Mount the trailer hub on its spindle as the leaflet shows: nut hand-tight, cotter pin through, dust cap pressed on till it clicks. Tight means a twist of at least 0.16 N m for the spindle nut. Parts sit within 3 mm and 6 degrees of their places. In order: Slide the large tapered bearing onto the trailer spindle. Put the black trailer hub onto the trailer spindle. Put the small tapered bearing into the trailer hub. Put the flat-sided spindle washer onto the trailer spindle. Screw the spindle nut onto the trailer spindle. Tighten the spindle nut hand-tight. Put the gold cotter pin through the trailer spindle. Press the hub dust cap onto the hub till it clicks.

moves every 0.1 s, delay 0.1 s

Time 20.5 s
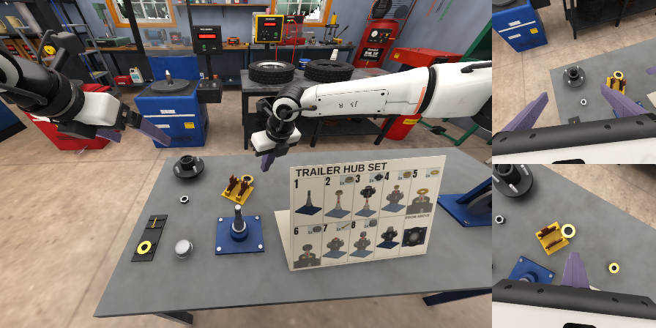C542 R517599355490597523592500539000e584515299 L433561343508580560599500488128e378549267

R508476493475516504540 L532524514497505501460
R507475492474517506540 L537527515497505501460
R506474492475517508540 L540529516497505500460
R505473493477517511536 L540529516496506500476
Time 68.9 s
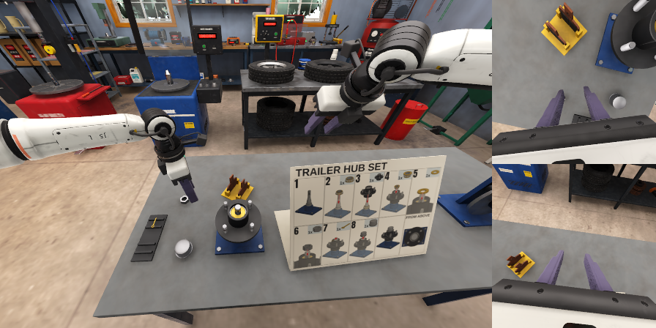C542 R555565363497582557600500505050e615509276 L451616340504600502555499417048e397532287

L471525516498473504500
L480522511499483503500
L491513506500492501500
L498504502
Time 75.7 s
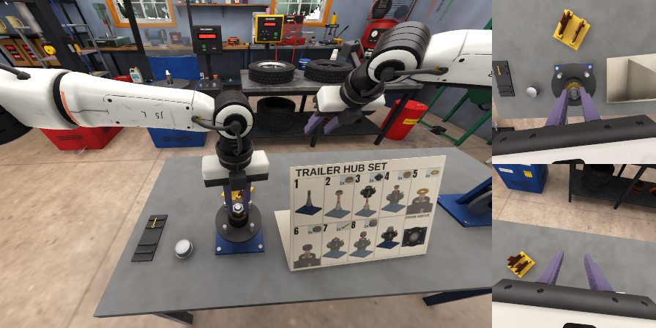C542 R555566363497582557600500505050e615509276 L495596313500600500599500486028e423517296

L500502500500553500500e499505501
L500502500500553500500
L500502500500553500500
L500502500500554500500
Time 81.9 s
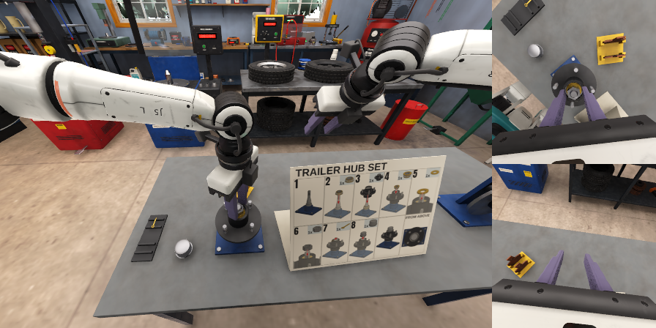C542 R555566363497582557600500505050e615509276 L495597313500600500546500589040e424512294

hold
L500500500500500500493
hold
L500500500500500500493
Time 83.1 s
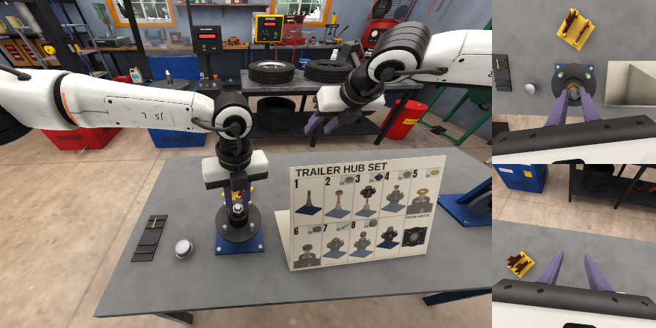C542 R555566363497582557600500505050e615509276 L495597313500600500600500504028e423518296

L500500500500553500500
L500500500500553500500
L500500500500553500500e500504501
L500500500500553500500
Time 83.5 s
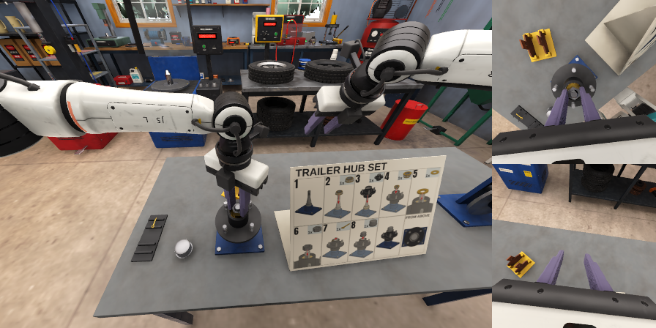C542 R555566363497582557600500505050e615509276 L495597313500600500564500423028e422521297

L500500500500553500500
L500500500500553500500
L500500500500553500500
L500500500500553500500
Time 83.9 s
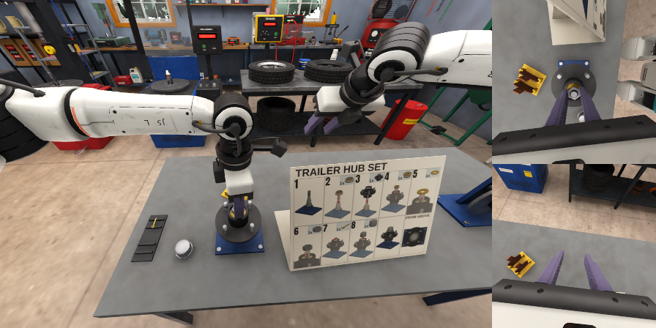C542 R555566363497582557600500505050e615509276 L495597313500600500499500400028e422524297

L500500500500553500500
L500500500500553500500e500501500
L500500500500553500500
L500500500500553500500
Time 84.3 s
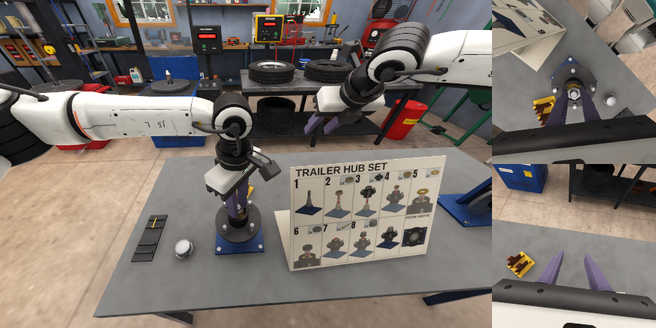C542 R555566363497582557600500505050e615509276 L495597313500600500426500432028e422525297

L500500500500553500500
L500500500500553500500
L500500500500552500500
L500500500500552500500
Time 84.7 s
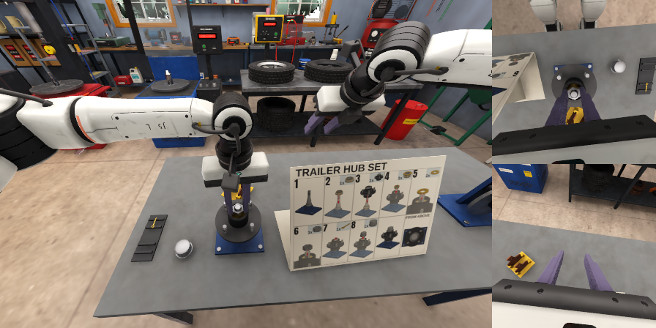C542 R555566363497582557600500505050e615509276 L495597313500600500401500516028e421528298

L500500500500553500500
L500500500500553500500
L500500500500553500500
L500500500500541500500
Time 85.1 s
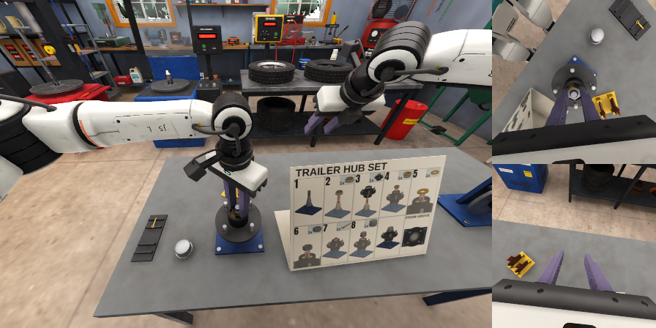C542 R555566363497582557600500505050e615509276 L495597313500600500442500582028e421530298

L500500500500519500500
L500500500500505500500
hold
hold
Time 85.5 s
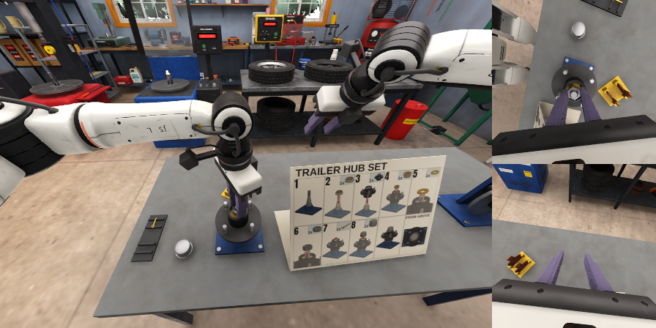C542 R555566363497582557600500505050e615509276 L495597313500600500450500587028e421530298

L500500500500500500512
hold
hold
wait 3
L500500500500488500500e502495500
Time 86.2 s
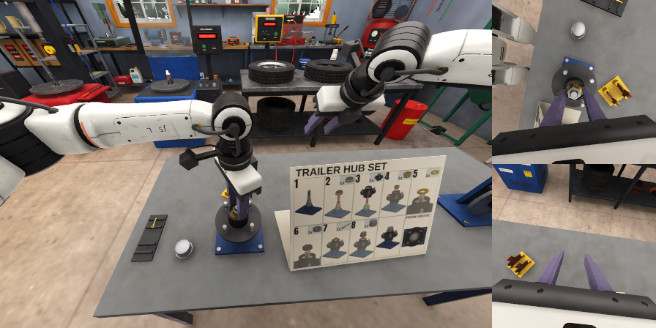C542 R555566363497582557600500505050e615509276 L495597313500600500450500587040e421530298

L500500500500466500500
L500500500500452500500
L500500500500448500500
L500500500500448500500
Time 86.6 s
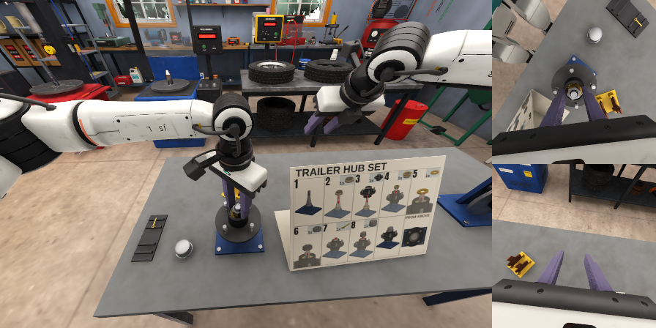C542 R555566363497582557600500505050e615509276 L495597313500600500413500549040e422529298

L500500500500448500500
L500500500500447500500
L500500500500447500500e500493499
L500500500500448499500
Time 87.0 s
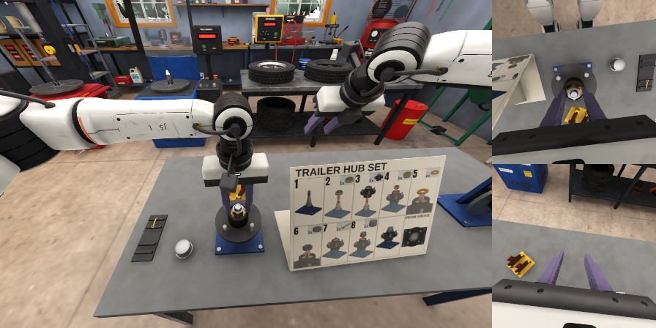C542 R555566363497582557600500505050e615509276 L495597313499600500404500471040e422527298

L500499500500448499500
L500499500500448500500
L500500500500448500500
L500500500500448500500
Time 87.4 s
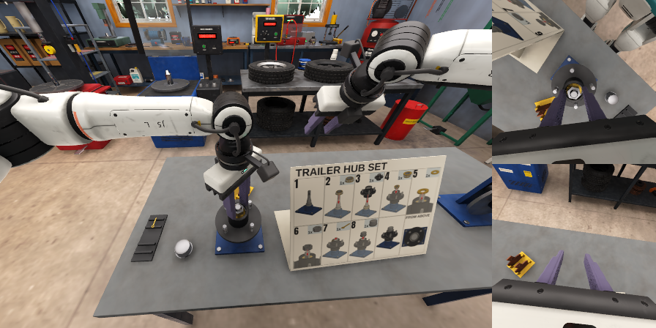C542 R555565363497582557600500505050e615509276 L495597313500600500454500411040e422525297

L500500500500447500500e501493499
L500500500500447500500
L500500500500448500500
L500500500500448500500
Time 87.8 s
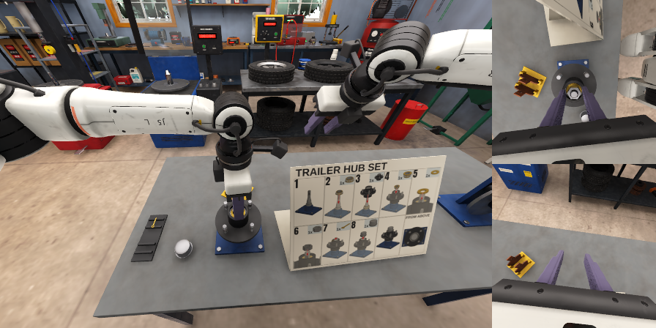C542 R555565363497582557600500505050e615509276 L495597313500600500533500406040e422522297

L500500500500448500500
L500500499500448500500e501490498
L501500499500447500500
L500500500500447500500
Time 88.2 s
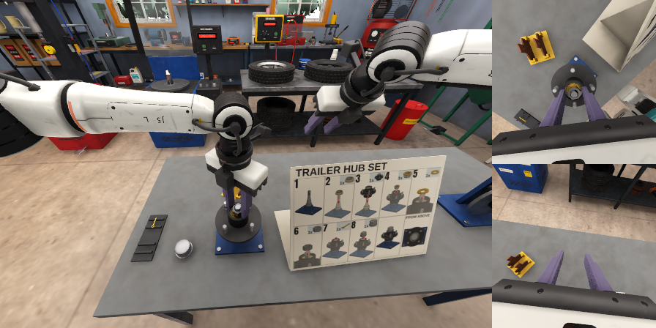C542 R555565363497582557600500505050e615509276 L495597313500600500591500458040e423519296

L500500500500448500500
L500500500500448500500
L500500500500448500500
L500500500500448500500
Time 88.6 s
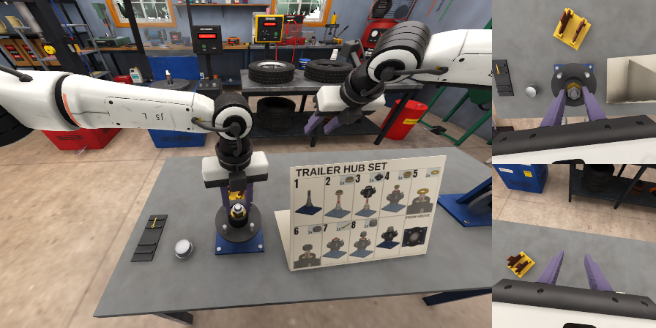C542 R555565363497582557600500505050e615509276 L495597313500600500589500546040e423516296

L500500500500448501500
L500500500500459501500
L500500500500481500500
hold
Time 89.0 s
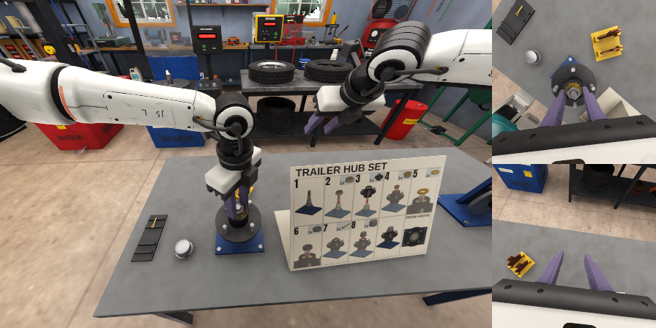C542 R555565363497582557600500505050e615509276 L495597313500600500550500586040e424513295

L500499500500500500500
L500500500500500500493
hold
hold
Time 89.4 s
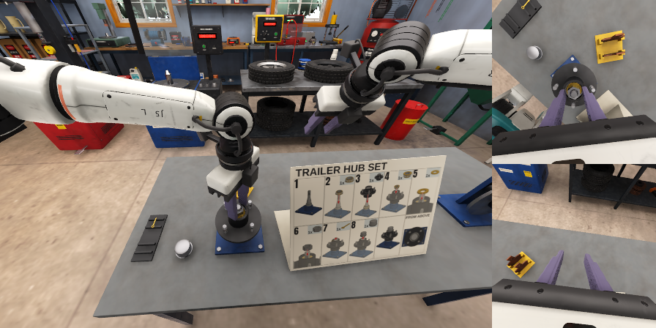C542 R555565363497582557600500505050e615509276 L495597313500600500550500586033e424513295

L500500500500500500493
hold
L500500500500500500493
hold
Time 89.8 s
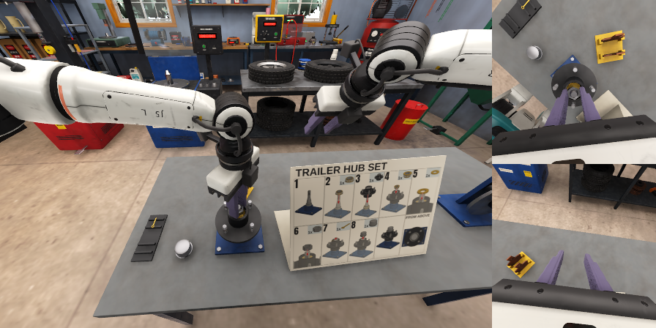C542 R555565363497582557600500505050e615509276 L495597313500600500550500586028e424513295

L500500500500500500493
L500500500500512500500
L500500500500533500500
L500500500500548500500
L500500500500552500500e498505501
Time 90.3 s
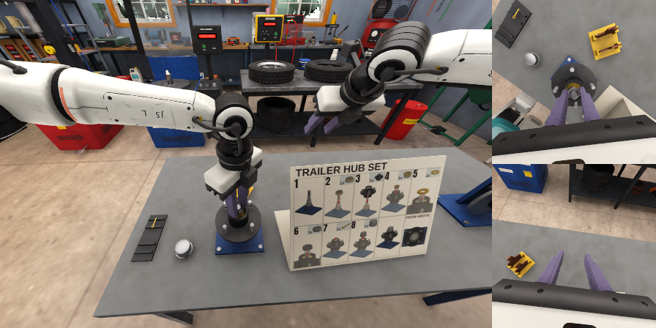C542 R555565363497582557600500505050e615509276 L495597313500600500582500557028e423516296

L500500500500552500500
L500500500500552500500
L500500500500553500500
L500500500500553500500
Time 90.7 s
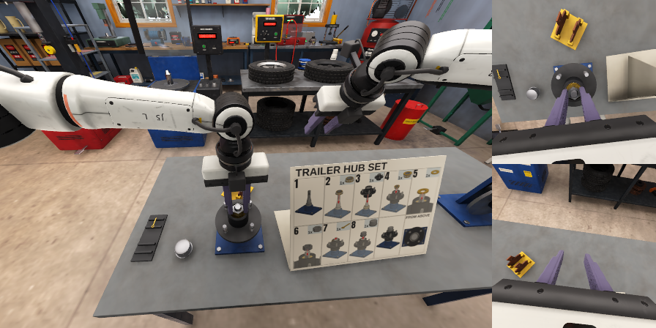C542 R555565363497582557600500505050e615509276 L495597312500600500600500491028e423519296

L500500500500552500500
L500500500500552500500
L500500500500553500500
L500500500500553500500e500504501
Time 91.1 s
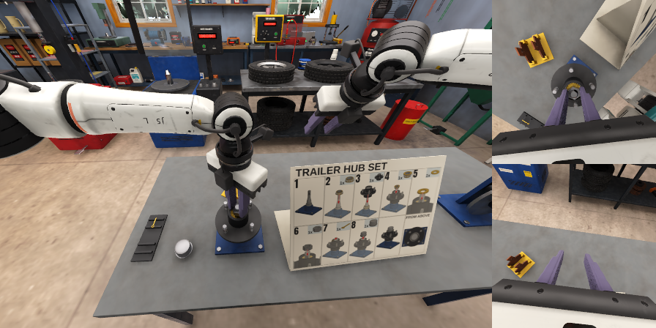C542 R555565363497582557600500505050e615509276 L495597313500600500562500422028e422522297

L500500500500553500500
L500500500500552500500
L500500500500552500500
L500500500500553500500
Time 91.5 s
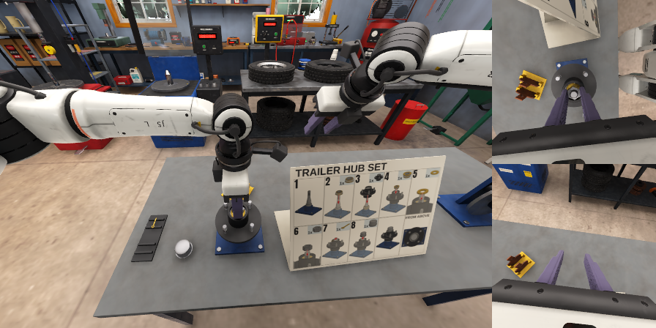C542 R555566363497582557600500505050e615509276 L495597313500600500486500401028e422525297

L500500500500553500500
L500500500500552500500
L500500500500552500500
L500500500500553500500e500501500
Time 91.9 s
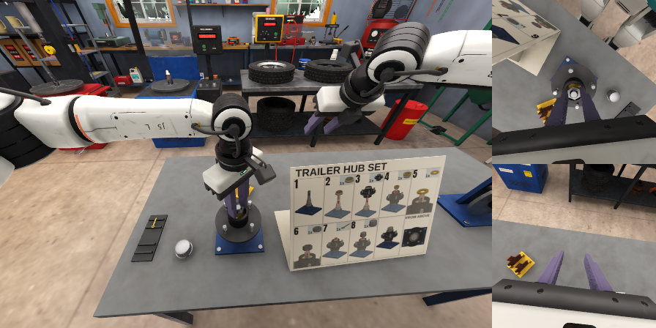C542 R555566363497582557600500505050e615509276 L495597313500600500419500441028e421527297

L500500500500553500500
L500500500500552500500
L500500500500552500500
L500500500500553500500
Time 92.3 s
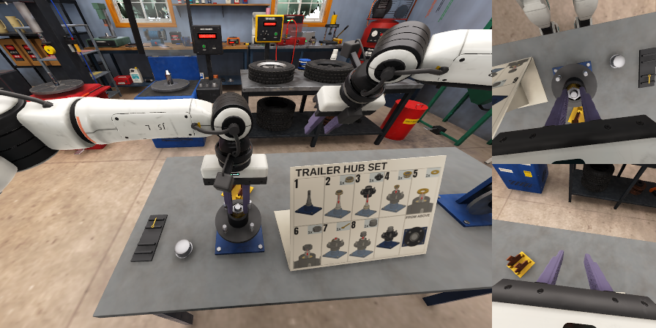C542 R555565363497582557600500505050e615509276 L495597313500600500402500518028e421528298

L500500500500553500500
L500500500500552500500
L500500500500540500500
L500500500500519500500
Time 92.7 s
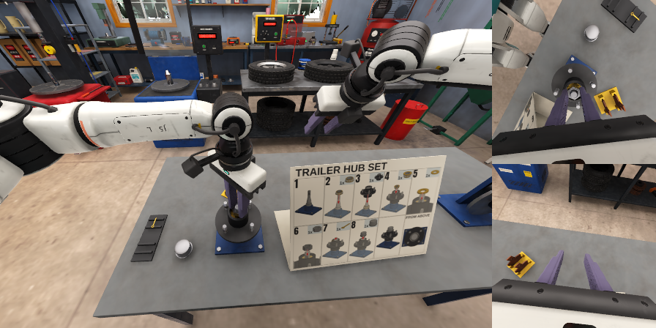C542 R555565363497582557600500505050e615509276 L495597313500600500443500582028e421530298

hold
hold
L500500500500500500512
hold
hold
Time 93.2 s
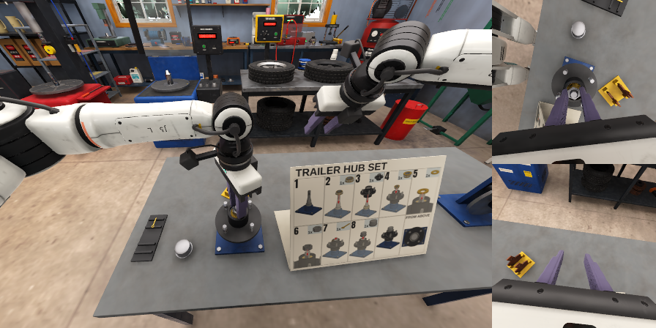C542 R555565363497582557600500505050e615509276 L495597313500600500451500587034e421530298

hold
L500500500500496500500
L500500500500478500500e501496500
L500500500500458500500
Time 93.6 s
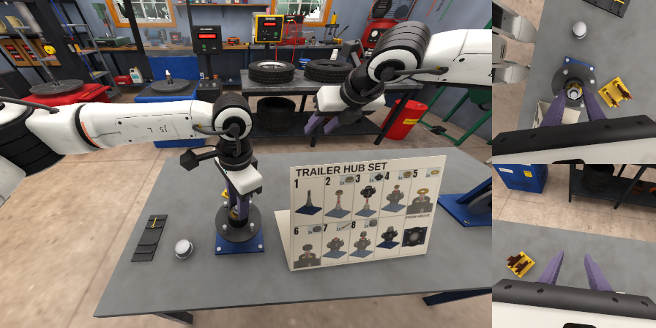C542 R555566363497582557600500505050e615509276 L495597313500600500438500579040e421530298

L500500500500449500500
L500500500500448500500
L500500500500448500500
L500500499500447500500e500493499
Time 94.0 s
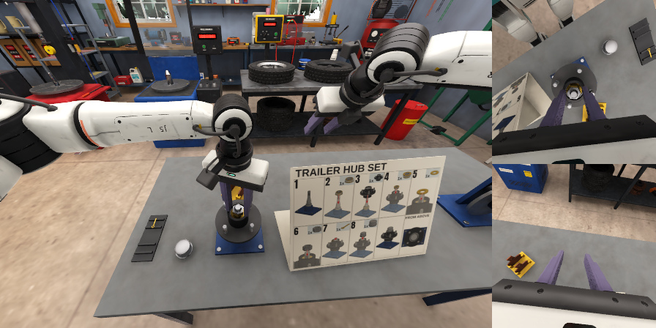C542 R555566363497582557600500505050e615509276 L495597313500600500401500512040e422529298

L500500499500447500500
L500499500500448500500
L500500500500448500500
L500500500500448500500
